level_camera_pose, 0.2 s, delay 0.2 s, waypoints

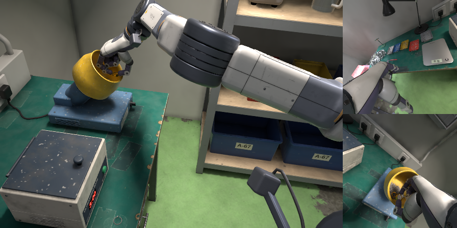R -139 499 738, 1 100 0, -99 0 14, 7, tips 18 31 106, 18 62 108, 7 44 64, -10 41 58, -21 41 52. L 63 412 67, 0 100 0, 92 0 38, 96, tips 15 12 123, 21 -106 124, 4 -106 125, -13 -107 122, -28 -104 102. Base. Camera 672, 4 66 75, 100 -6 0
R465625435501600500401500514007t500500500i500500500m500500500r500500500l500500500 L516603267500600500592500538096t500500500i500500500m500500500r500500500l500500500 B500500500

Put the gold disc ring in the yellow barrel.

R464626435500600501401500514013t500495500i499504500m500500501r500499500l501499501
